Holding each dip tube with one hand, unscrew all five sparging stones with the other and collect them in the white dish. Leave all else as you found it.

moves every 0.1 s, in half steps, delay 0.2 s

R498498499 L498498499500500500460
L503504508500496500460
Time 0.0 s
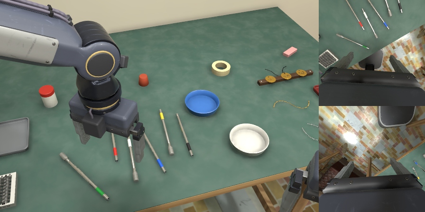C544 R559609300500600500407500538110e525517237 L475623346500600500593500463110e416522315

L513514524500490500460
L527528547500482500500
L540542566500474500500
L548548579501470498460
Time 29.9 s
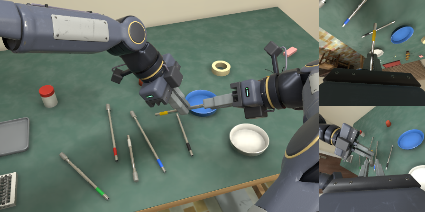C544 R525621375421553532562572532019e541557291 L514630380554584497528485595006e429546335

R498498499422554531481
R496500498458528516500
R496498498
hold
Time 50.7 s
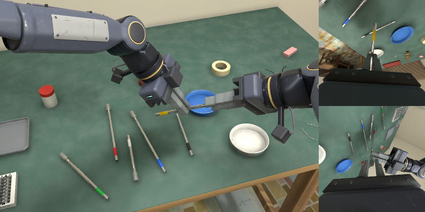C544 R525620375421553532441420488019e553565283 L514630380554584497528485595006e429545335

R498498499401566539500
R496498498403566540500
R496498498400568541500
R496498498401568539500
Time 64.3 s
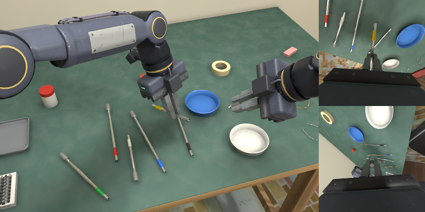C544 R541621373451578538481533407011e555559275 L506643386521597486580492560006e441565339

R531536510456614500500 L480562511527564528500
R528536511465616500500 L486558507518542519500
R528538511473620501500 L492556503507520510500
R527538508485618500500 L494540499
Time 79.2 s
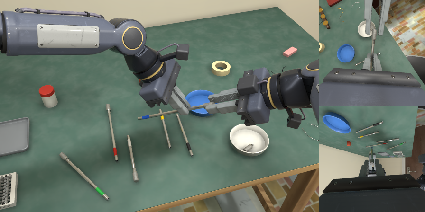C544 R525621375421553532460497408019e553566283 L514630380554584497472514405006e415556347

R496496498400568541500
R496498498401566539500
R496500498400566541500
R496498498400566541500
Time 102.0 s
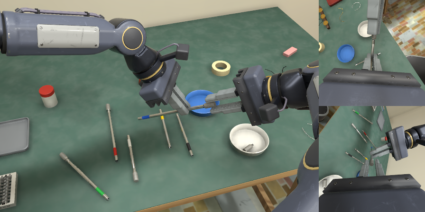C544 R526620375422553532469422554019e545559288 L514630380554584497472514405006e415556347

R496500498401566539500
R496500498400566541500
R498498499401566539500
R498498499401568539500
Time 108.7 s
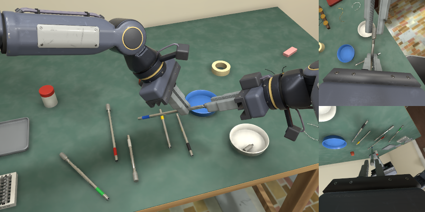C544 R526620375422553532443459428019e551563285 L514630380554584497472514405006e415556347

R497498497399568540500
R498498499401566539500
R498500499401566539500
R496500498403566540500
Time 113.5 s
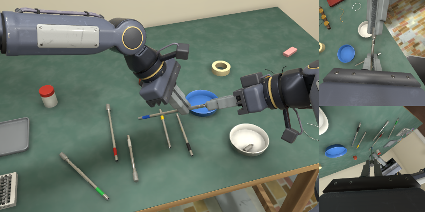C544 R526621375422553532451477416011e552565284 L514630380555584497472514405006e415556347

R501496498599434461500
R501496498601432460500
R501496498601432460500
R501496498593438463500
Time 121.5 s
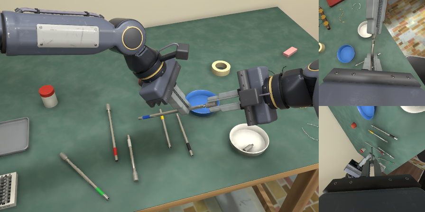C544 R526620375421553531531578445011e557571281 L514630380555584497472514405006e415556347

hold
hold
R499496497500502500510
R499496497500502500508
hold
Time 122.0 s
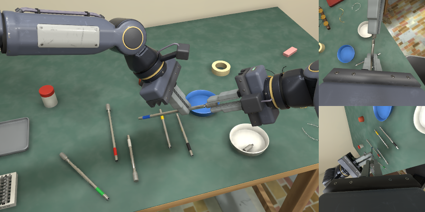C544 R526620375421553532538582456011e557572281 L514630380554584496472514405006e415556347

hold
hold
hold
R496498498479514508500
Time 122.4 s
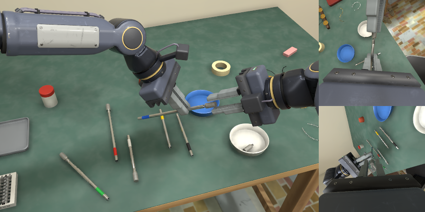C544 R527620375422553532537582456019e557572280 L514630380554584496472514405006e415556347

R498498499441540524500
R496498498412558535500
R496500498401566539500
R496498498400568541500
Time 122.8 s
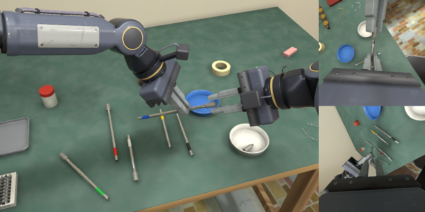C544 R527620375421553532513564424019e556570281 L514630380554584497472514405006e415556347

R496498498401566539500
R498498499399568540500
R498498499401566539500
R496498498400568541500
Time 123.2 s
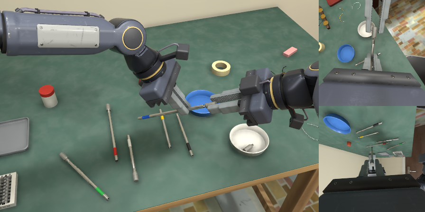C544 R526620375421553532461497408019e553565283 L514630380554584497472514405006e415556347

R496498498401566539500
R496500498401566539500
R498498499401566539500
R496498498400568541500
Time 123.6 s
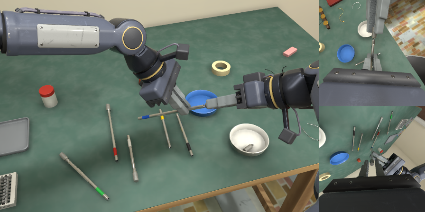C544 R526620375422553532438432461019e549562286 L514630380554584497472514405006e415556347

R498498499400568541500
R497500497401566539500
R498498499399568540500
R496498498399568540500
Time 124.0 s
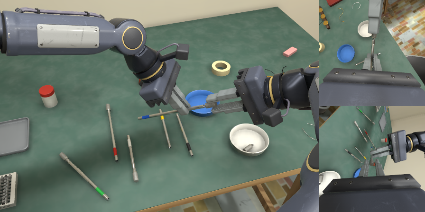C544 R526620375421553532462418544019e546559288 L514630380554584497472514405006e415556347

R496500498403566540500
R496500498400568541500
R499498497400568541500
R498498499399568540500
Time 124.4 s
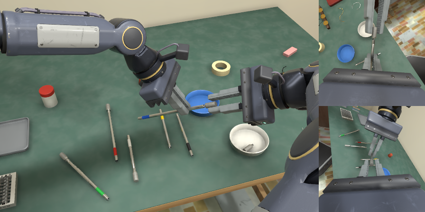C544 R526620375421553532515467593019e542557290 L514630380554584497472514405006e415556347

R496498498399568540500
R496500498401566539500e477498518
R497498497403566540500
R498498499401568539500
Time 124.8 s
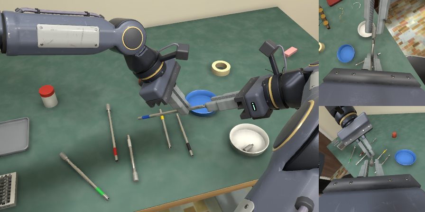C544 R526620375421553532559549564019e539556293 L514630380554584497472514405006e415556347

R498498499401568539500
R496498498401566539500
R496500498400568541500
R498498499422552531481
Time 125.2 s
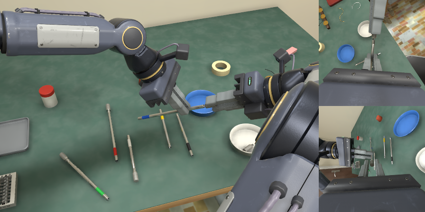C544 R526620375421553532555584496019e535555295 L514630380554584497472514405006e415556347

R498498499459526517500
hold
hold
hold
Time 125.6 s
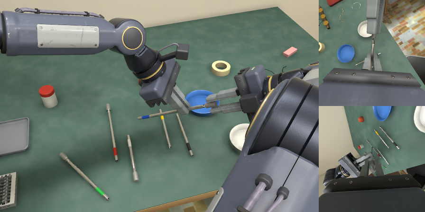C544 R526620375421553531536581454011e534555296 L514630380554584497472514405006e415556347

hold
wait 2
R499498497541474483500 L499498497500502500500
R499498497578448467500 L499498497497504501500
R499498497597436460500 L499498497495504502500
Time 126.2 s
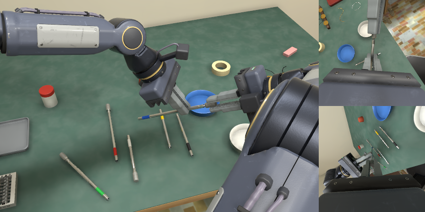C544 R526620375421553532542584465011e534555296 L514630380554584496471514405006e415556347

R499498497599434461500
R499498497601432460500 L496498498497502501500
R499498497601432460500 L496498498495502502500
R501498498599434461500 L498498499495504502500
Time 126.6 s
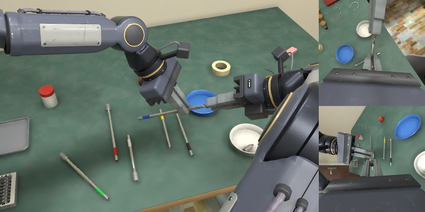C544 R526620375421553532561557556011e537555294 L514630380553585492469511406006e416558348

R501498498599434461500 L498498499495502502500
R501498498601432460500 L497498497496502500500
R501496498601432460500 L497498497496502500500
R501496498601432460500 L496498498496504500500
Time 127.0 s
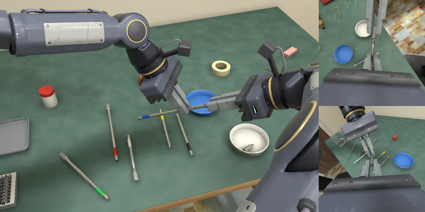C544 R526620375421553531529486595011e541557291 L514630380552585488467507406006e417560348

R501498498600434459500e511510494 L496498498497504503500
R501498498600434459500 L496500498497504503500
R501496498599434461500 L496500498497504503500
R501496498601434460500 L496500498495504502500
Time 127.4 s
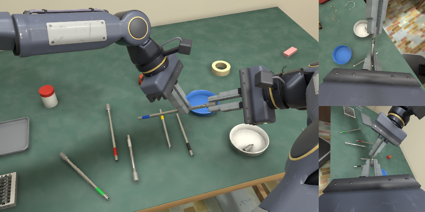C544 R526620375421553532482431570011e544558289 L514630380550585485465504406006e419562349

R501496498601434460500
R501496498601432460500 L496500498497502503500
R501496498599434461500 L496500498497502503500
R503496499600434459500 L496500498495504502500
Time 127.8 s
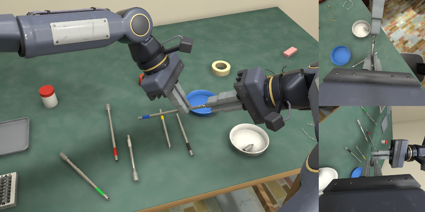C544 R526620375421553532442418493011e547560287 L514630380549585482463501407006e420563349

R501494498600434459500 L496500498495504502500
R501494498601434460500 L495500498497504503500
R501496498601434462500 L495500498497502503500
R503496499601432460500 L496500498497502503500
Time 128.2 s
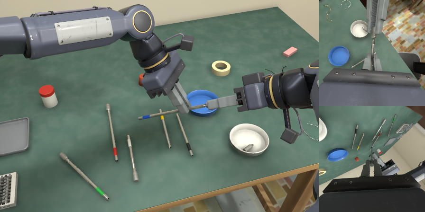C544 R526620375421553532447467422011e551563284 L514630380548585477461497408006e422566349

R503496499601432460500 L496502498497504503500
R502496496601434460500 L496502498497504503500
R502494496601434460500 L495500498497504503500
R502494496599434461500 L495500498497502503500
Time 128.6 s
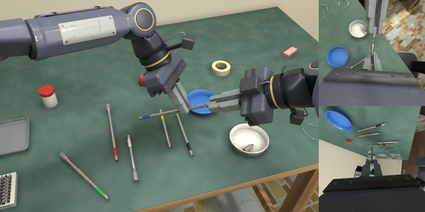C544 R527620375421553531492542409011e554568282 L514630380546585474459494409006e423568349

R501496498593436463500 L494502499496502505500
R503496499562460475500
R501496498526484490500
hold
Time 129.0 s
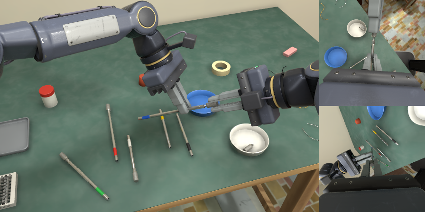C544 R527620375422553532536581454011e557572281 L513630380544585471458491410006e426570349

hold
hold
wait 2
R495498498
hold
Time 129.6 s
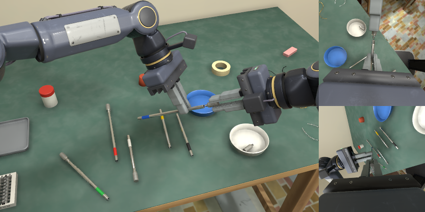C544 R527620374421553532538582456011e557572280 L514630380544585471458491410006e426569349

hold
R498498499
hold
R506494496496504500500 L496498498499498502500
R519486491491508500500 L493500501498492504500
R532482488475524497500 L486504502493480510500
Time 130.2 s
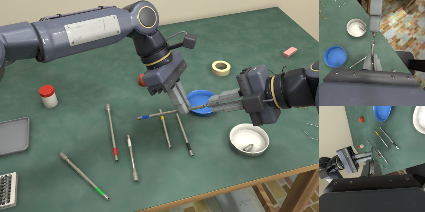C544 R527620374421553532537582456011e557571280 L514630380544585471458491410006e426569349

R536486488449548497500 L477510507487464518500
R536496494434568496500 L469514510483448528500
R537508501431578497500 L461518513481434533500
R537518506435584497500 L457520513482426536500
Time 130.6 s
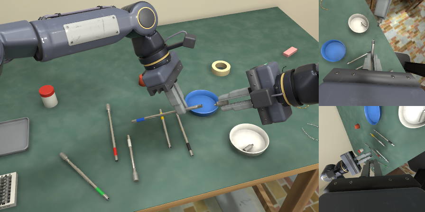C544 R534617372430562535524567429011e555561277 L511632381541587473477482405006e425567348

R532526508442586498500 L456520515483424534500
R528530511447592500500 L456520515483422532500
R525534513452596500500 L456522515486420531500
R520534514461596500500e442464535 L458520514489422530500
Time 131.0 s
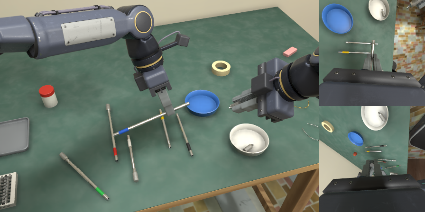C544 R541622374453580538473528408011e547551279 L502636384531593480533470411006e425563347

R520532514467600500500 L458522514491420529500
R521530512474602499500 L458522514494418528500
R520532509480604500500 L461526513495418526500
R517532510487606499500 L464530512498416523500
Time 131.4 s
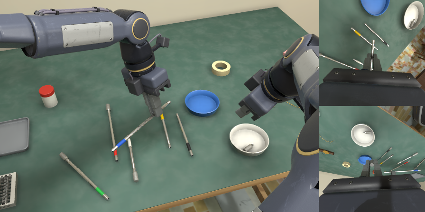C544 R547630377483591538413505451011e535544286 L493642388518598488585478453006e427559344

R517534510494606499500 L469534510501416522500
R516534507501608498500 L474538508504416521500
R517534506508608497500 L480540506504416520500
R514528504513598495500 L485544504507432514500
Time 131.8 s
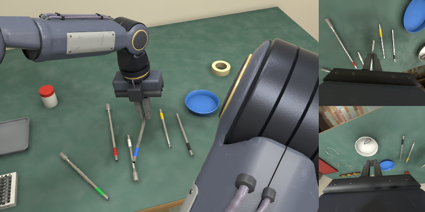C544 R551637379512593535403504524011e518542296 L487649391507600496599494510006e432559341

R509526500516584494500 L493550501505460509500
R505524498515562496500 L496548498503482503500
R503524499510536498500 L498534499
R501520498504516500500 L498516499500498500517
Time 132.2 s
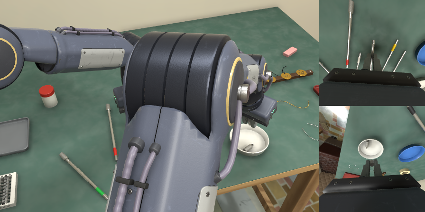C544 R554642380533589530430502572011e500547306 L485658391500600500591500541006e438563340

L499506497500500500500
L499500497
hold
hold
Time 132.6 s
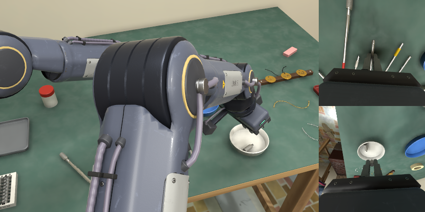C544 R554646380537588529439500579011e498549308 L485661391500600500590500543006e438565341

hold
R499498497
hold
hold
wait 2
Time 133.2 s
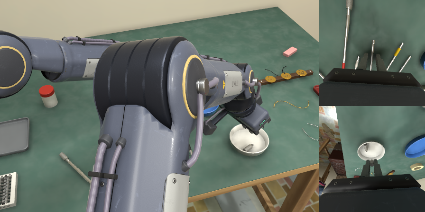C544 R554646380537588529438500579011e498549308 L485661391500600500590500543023e438565341

hold
R501498498
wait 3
R499518497 L498478499e491496505
R501538498 L498458495500502500500
R500544500 L493440473500510500500
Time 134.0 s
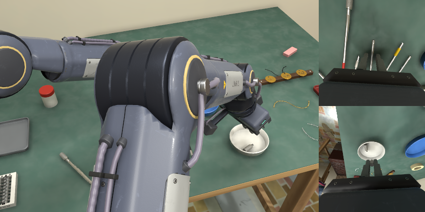C544 R554646380537588529438500579011e498550308 L485661391500600500590500543023e438564341

R500538500 L487434446500518500500
R498524499 L482450419500524500500
R499516497501500498510 L477476406500526500500
L481494417500522500500
